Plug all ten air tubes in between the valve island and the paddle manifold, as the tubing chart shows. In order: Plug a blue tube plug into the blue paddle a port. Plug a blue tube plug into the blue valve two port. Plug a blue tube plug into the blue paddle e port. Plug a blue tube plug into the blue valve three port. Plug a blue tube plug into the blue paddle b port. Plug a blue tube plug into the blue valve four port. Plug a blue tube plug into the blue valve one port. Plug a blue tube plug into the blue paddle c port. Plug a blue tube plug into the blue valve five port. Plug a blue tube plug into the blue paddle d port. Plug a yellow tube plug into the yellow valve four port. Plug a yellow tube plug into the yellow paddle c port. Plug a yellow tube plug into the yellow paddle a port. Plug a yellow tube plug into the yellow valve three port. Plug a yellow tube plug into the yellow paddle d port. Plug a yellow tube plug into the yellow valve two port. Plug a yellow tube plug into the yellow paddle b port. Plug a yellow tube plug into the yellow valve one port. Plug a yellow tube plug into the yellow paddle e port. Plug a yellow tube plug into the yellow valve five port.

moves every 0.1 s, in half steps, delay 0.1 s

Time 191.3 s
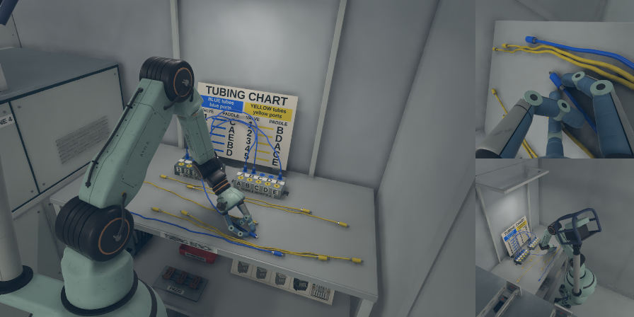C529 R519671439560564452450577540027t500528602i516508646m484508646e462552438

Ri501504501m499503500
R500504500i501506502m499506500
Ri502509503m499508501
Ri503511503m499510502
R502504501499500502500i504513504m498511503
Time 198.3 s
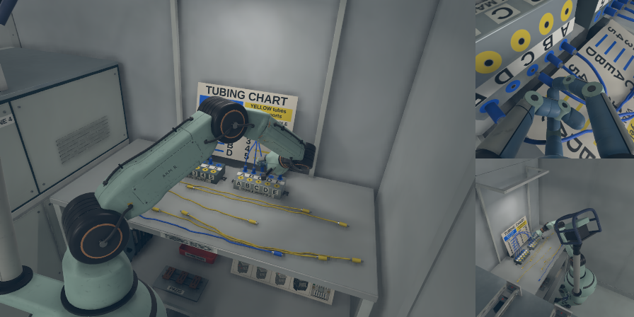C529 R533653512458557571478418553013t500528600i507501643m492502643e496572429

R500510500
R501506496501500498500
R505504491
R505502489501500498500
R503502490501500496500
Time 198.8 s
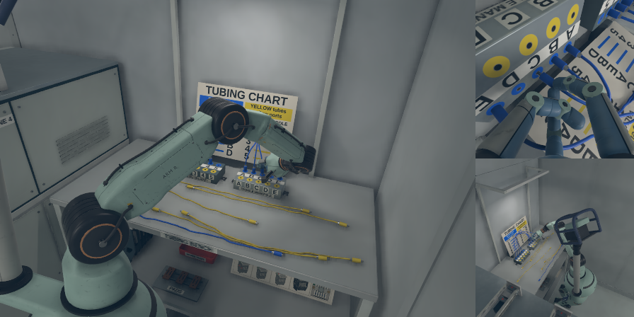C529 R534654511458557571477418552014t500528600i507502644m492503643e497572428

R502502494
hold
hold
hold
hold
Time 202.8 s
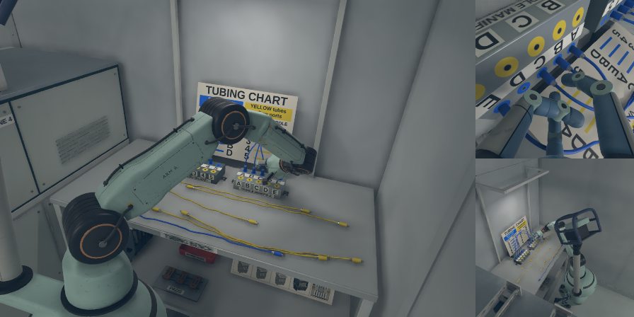C529 R534654510459557571476418552029t500528602i517509647m483510647e497572428

R513482479
R519482466
R526482456
R530484451
R525484445497500501500
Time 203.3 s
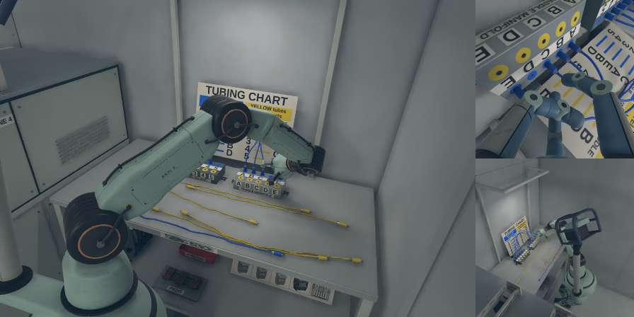C529 R541649500460557571476418552028t500528602i517509647m483510647e499569422

R500482431493506508500
R468482421488512517500
R426490433479522533500
R393500452468530551500
R378508468458536560500
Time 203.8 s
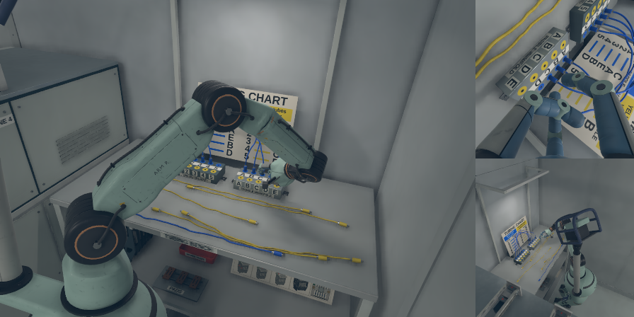C529 R528646482457558569505425566028t500528602i517509647m483510647e492555415

R375510476453538563500
R375512476451540564500
R375512476447542563500
R377510479444544560500
R381510480442542558500
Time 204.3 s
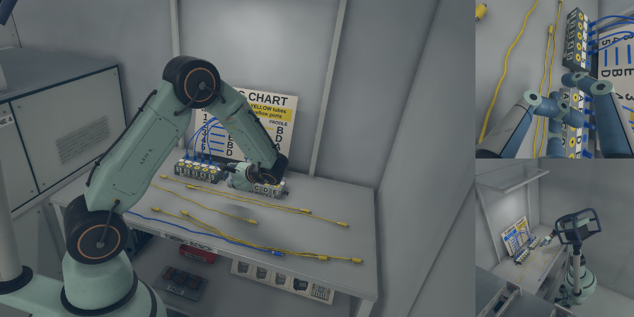C529 R497649475449561561560475576028t500528602i517509647m483510647e480545415

R379512479441542557500
R377512479437542554500
R375512478437538549500
R377510479438534544500
R377510479440530538500
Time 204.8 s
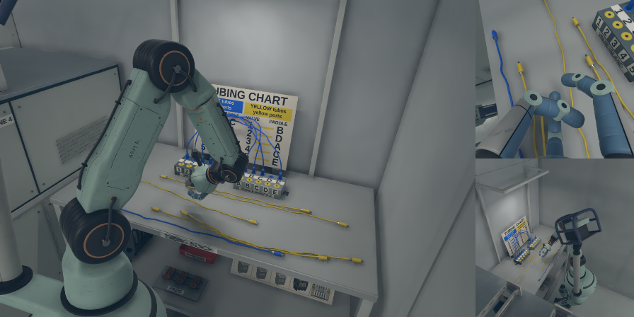C529 R463652469439564546579547539029t500528602i517509647m483510647e466537416

R377512477442524532500
R381512480447516528500
R384514481453508523500
R400518486461500517500
R418522489471496512500
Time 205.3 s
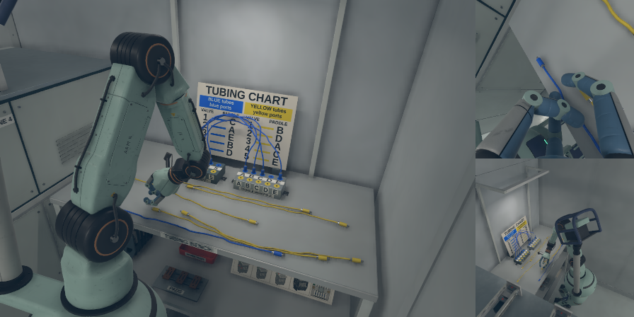C529 R430656462428565524566575495028t500528602i517509647m483510647e454535419

R440528496483494507500
R465528500
R483518501
R496506501499500502500
R500500500
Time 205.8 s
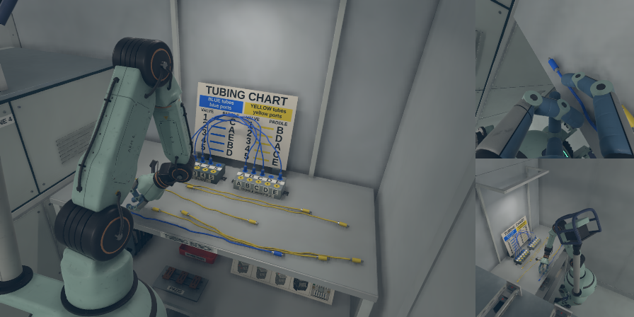C529 R418662461425564514563577488028t500528602i517509647m483510647e452539427

R500500500500500500500
R497500501
R487502502500504500500
R476506503500510500500
R465510504501516498500
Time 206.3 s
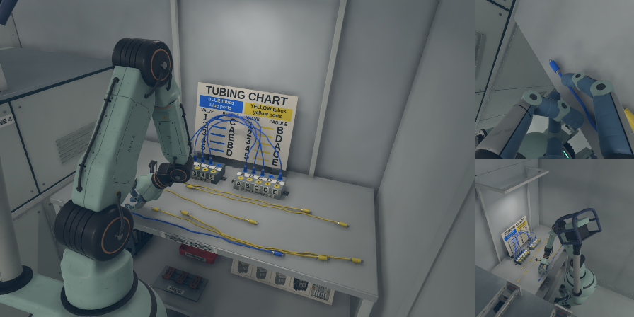C529 R416662461425564516563577486029t500528602i517509647m483510647e452539427

R461512505503520499500
R467518505502514501500
R474522504500506500500
R482522505
R489522501500502500500
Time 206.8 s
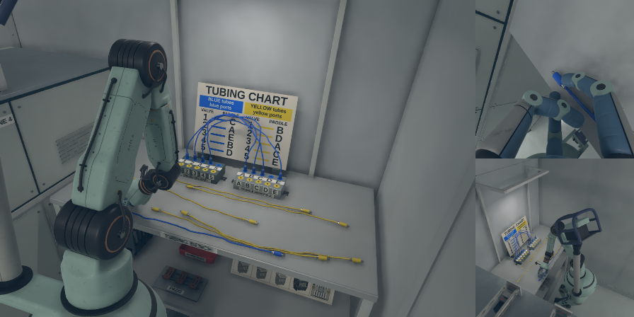C529 R408667463428565524561576480028t500528602i517509647m483510647e448541431

R494520500
R497516501
hold
hold
R500502500i500504501m500505501
Ri500506502m500507501
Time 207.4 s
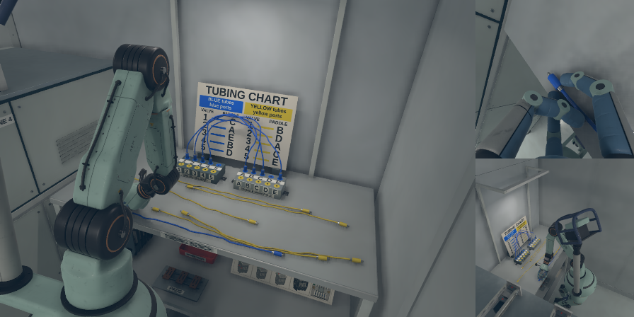C529 R407670463428564525561576479027t500528602i517508646m484507646e448544435

Ri490499500m510500500
Ri485495494m516494493
Rm514494493
Ri491498495m509497495
Ri492500497m508501497
Ri492501497
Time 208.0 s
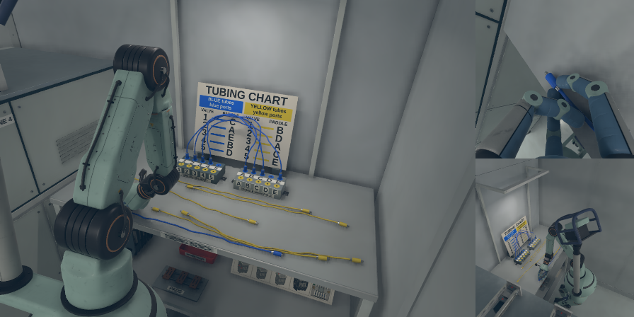C529 R407671463428564525561576479017t500528602i510505645m491504644e448544436

Ri495500499m505501499
hold
hold
hold
Rt500500499i485491490m515492490
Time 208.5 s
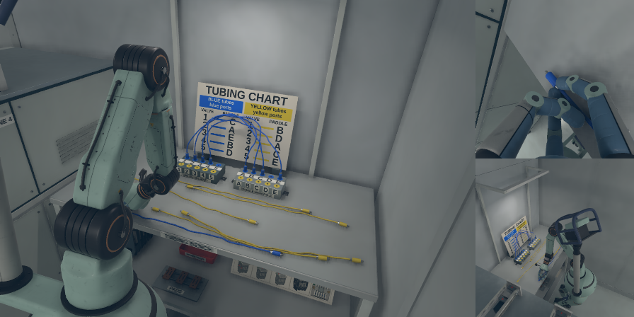C529 R407671463428564525561576479017t500528602i509505645m491505645e448544435

hold
Ri485493490
Ri486498492m514498492
Rt500500501m514500493
hold
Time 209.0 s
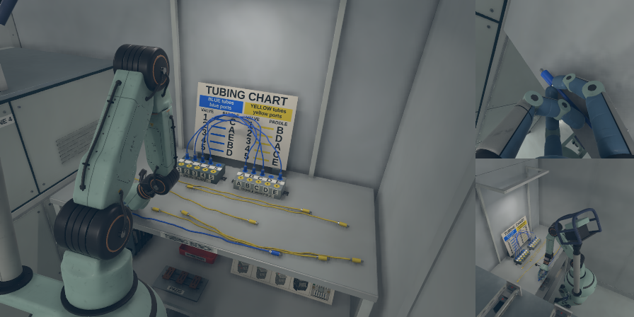C529 R407671463428565525561576479014t500528601i509500644m492499643e448544435

hold
hold
hold
R503478503
R510452507505498497500
R532436518523496488500
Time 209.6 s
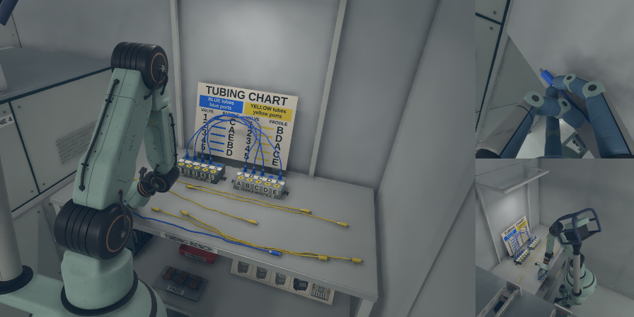C529 R407667463428565525561576480014t500528602i509501644m492500643e448543434

R557430532543494478500
R581432542559490464500
R597436545567484454500
R600440543565480445500
R596444542561478437500
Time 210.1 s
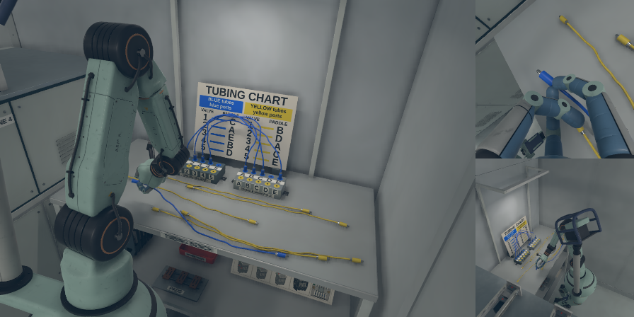C529 R428649474444566551582554521013t500528602i508500643m492501643e445530412

R588450546556474434500
R584456553553468431500
R580462560547466429500
R577466568543466428500
R574472579540464426500
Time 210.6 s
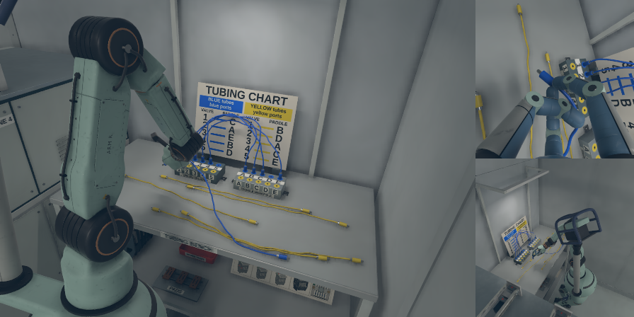C529 R452636489468562572580478555013t500528602i508500643m492501643e442526403

R571482587536462425500
R577496595530462423500
R579514596525464426500
R579534591519470433500
R574550579513476443500
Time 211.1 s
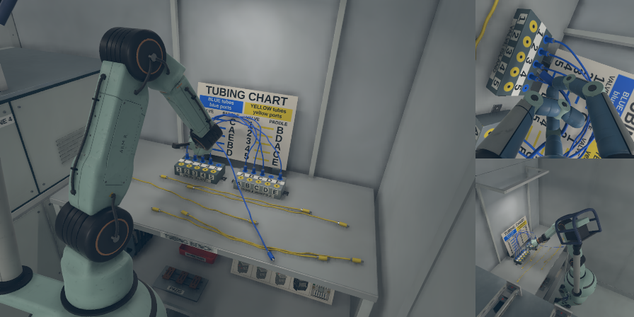C529 R473635514482557580521423560013t500528602i508500643m492501643e451532415

R563558559507482458500
R552558541503490471500
R538550526502496486500
R524538516501500496500
R512522508
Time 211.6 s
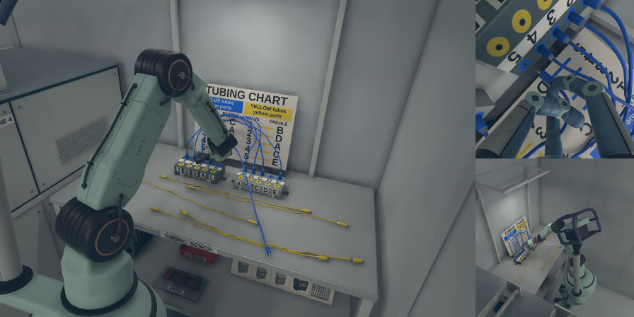C529 R488649527488557581491418556013t500528602i508500643m492501643e462545431

R503508503
hold
hold
R499502496
R499502491
R500504492
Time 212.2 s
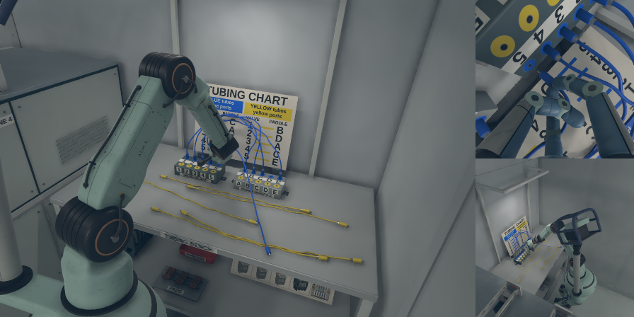C529 R489651528488557581491418556013t500528602i508500643m492501643e464547433

R500508494
R501510496
R500510500
R500510500
R500510500
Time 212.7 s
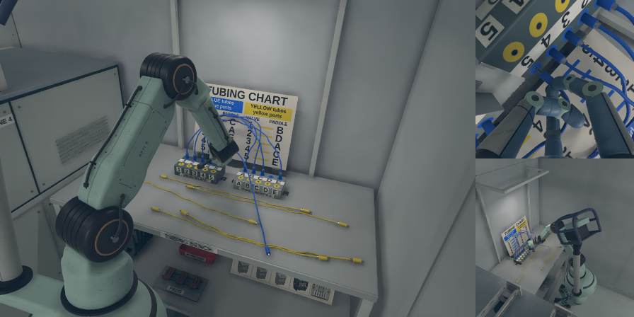C529 R489653526488557581491418556013t500528602i508500643m492501643e464548433

R501508498
R499504496498500499500
R500502494499500497500
R499502496
hold
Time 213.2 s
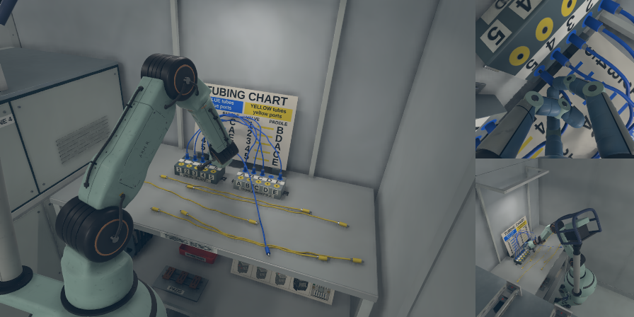C529 R489654525489557581490418557013t500528602i508501643m493501643e465548433

hold
R501502498
R503506499
R503510499
R501514498
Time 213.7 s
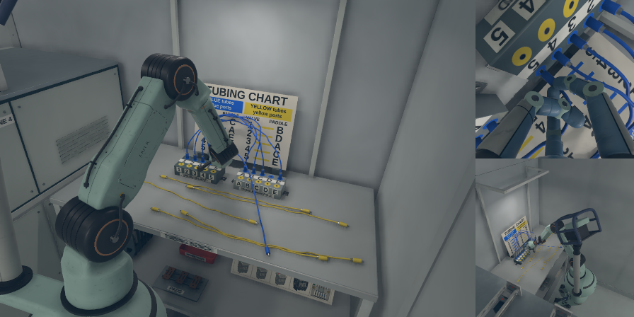C529 R489654525489557581490418556013t500528602i508502644m493502643e465548433

R501518498
R501522498i487495492
R500522500m513494491
R500518500i487492491m513493491
Rt500500498
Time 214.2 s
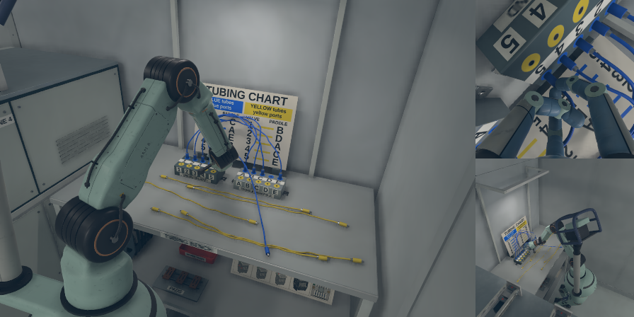C529 R489657524489557582490418556016t500528602i508506644m492506644e466550435

R499510502m514491491
R499500504
R500488506
R499488504
Rt500500501i487496492m513496492
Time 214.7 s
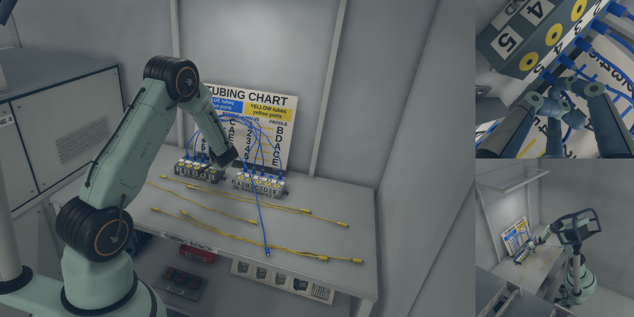C529 R489656525489557581490418556014t500528600i508502643m492502644e465549434

Ri487499493m513499493
Rt500500502
Ri506504501m495503501
Ri508504499m492504499
Rt500500498
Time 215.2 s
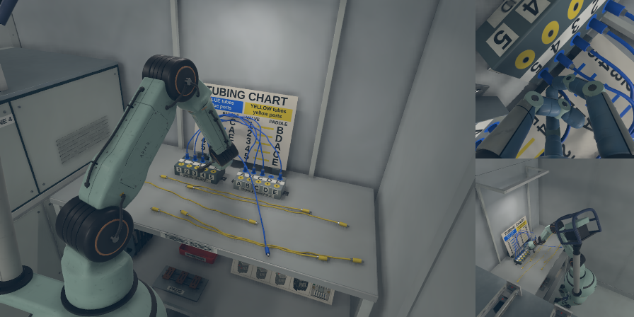C529 R489656525489558581490418557014t500528602i509500643m492500643e465549434

Ri509505500m492505500
Ri505506503m494506503
Ri502505504m497506504
Ri499503503
Rt500500501i498501502m501502502
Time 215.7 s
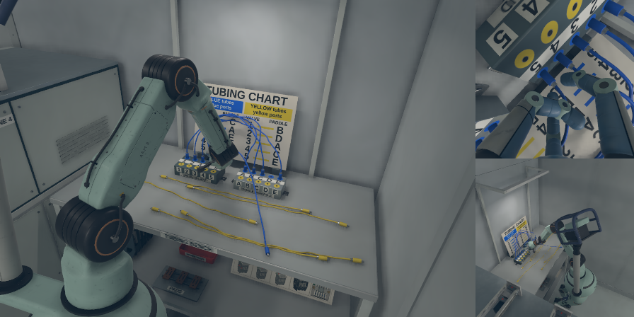C529 R489655525489557581490418557029t500528600i519508644m483507644e465549434

hold
Rt500500502
hold
hold
R502496494i500501500
R502494486
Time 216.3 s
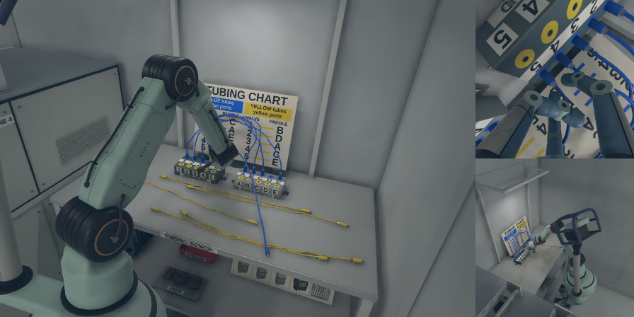C529 R489655525489557581490418557028t500528602i517509646m484509646e465549434

R504494472
R506492460
R507492444
R508492433
R509490430
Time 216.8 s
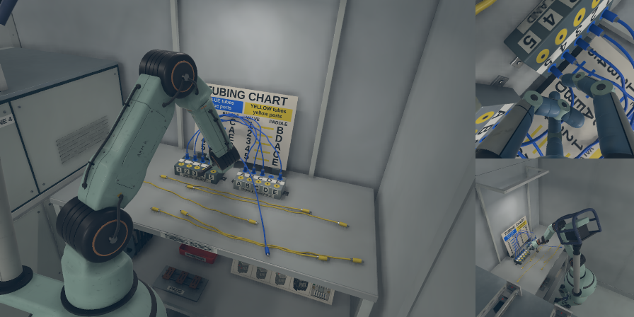C529 R491653512489557581490418556028t500528602i517510646m484509646e465544427

R508490427
R500476425497498503500
R491462420492496506500
R489466407479496506500
R491476395465496504500
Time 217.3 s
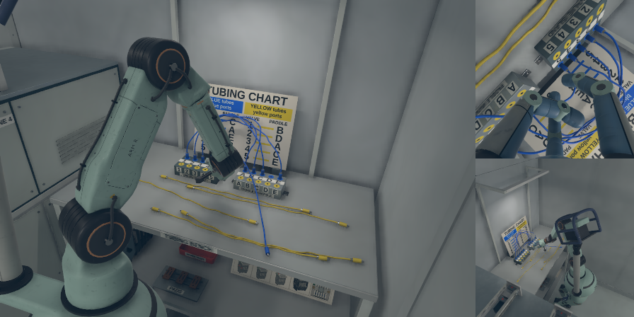C529 R491646489486563577492422562028t500528602i517510646m484509646e460534413

R498486393451498489500
R507492397444500472500
R518492403446504464500
R532494411451504468500
R548498425452502485500
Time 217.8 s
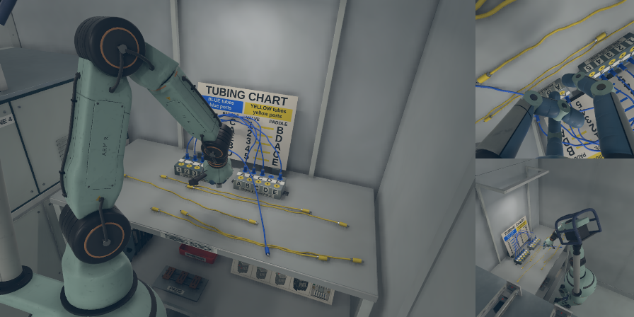C529 R493644463501589545481456588028t500528602i517510646m484509646e445526400

R564500436449504503500
R577504448437504514500
R583508456425502521500
R582514467416504514500
R577520474414504501500
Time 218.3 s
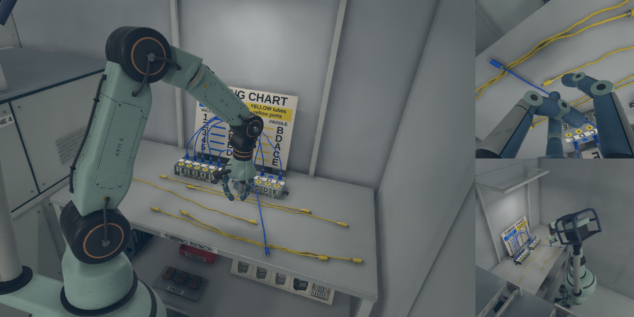C529 R511646446493599490483509598028t500528602i517510646m484509646e456531408

R572530478414504486500
R568542477419502477500
R555552477434500475500
R541558477452498479500
R523550480473496485500
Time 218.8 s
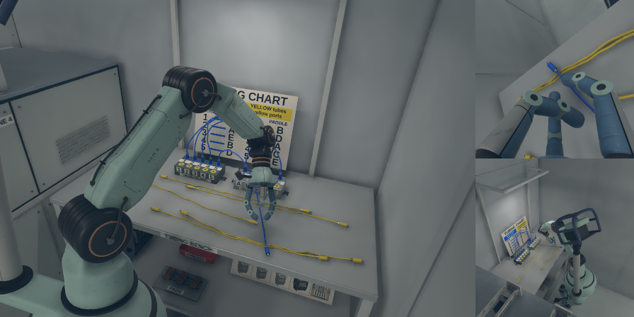C529 R529657436504567426492574567028t500528602i517510646m484509646e478559435

R510538486
R504520493
hold
R500502500
hold
hold
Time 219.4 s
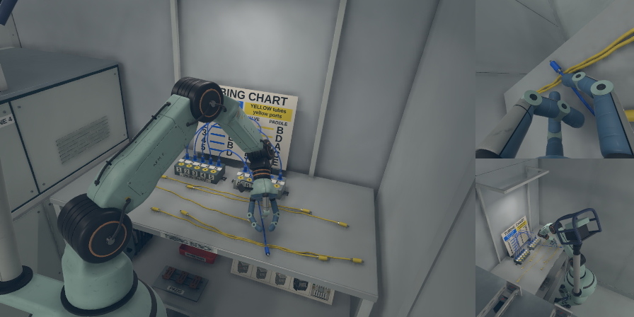C529 R531662434508564424494577564028t500528602i517510646m484509646e480563437

R502504488
R502506473
R503510463
R504512459
R502514459
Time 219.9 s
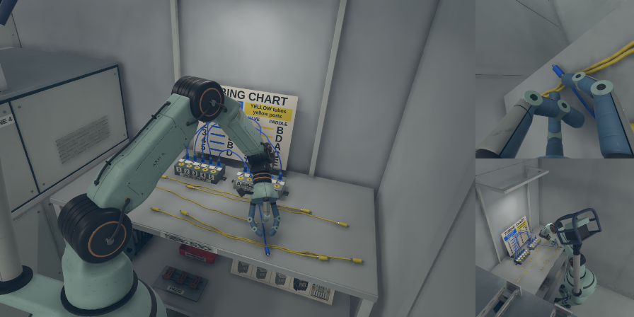C529 R531663429508564424494577564028t500528602i517510646m484509646e481561435

R502516465
R501518475
R505518485
R518512495
R533504502
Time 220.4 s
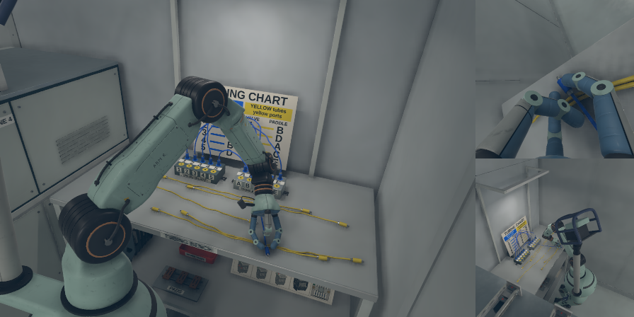C529 R532668420508564424494577564028t500528602i517510646m484509646e483561433

R541500504
R541502502i499500500
R541500502
R541500504i498500500
R541500504i498501501
